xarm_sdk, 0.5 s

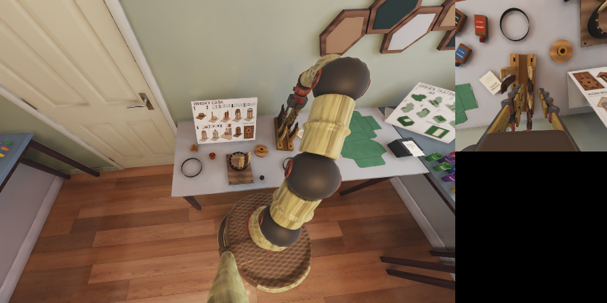R 570 -366 212, 0 0 -100, 27 96 0, 34. Base. Camera 43 169 946, 48 -13 -87, -26 -97 0
arm.set_servo_cartesian([570.3, -365.7, 211.7, -179.9, -0.2, 164.3])
arm.set_gripper_position(219)
base.move(0.0, 0.0, 0.0)

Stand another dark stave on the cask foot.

arm.set_servo_cartesian([572.2, -369.9, 207.8, -179.9, -0.3, 160.3])
base.move(0.0, -0.1, 0.0)
